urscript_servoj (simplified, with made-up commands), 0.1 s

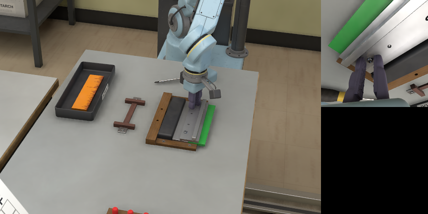R joints -40 31 -38 105 8 61 96, 533 101 30, 0 0 -100, 85 -52 0, 14. Torso joints 412. Camera 1795 258 903, -80 -16 -57, -21 98 3
servoj([-0.6946, 0.5450, -0.6688, 1.8358, 0.1348, 1.0560, 1.6693])
rq_move(204)
set_torso([0.412])

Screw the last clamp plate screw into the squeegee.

servoj([-0.5968, 0.5115, -0.5180, 1.8332, 0.0458, 1.0242, 1.2683])
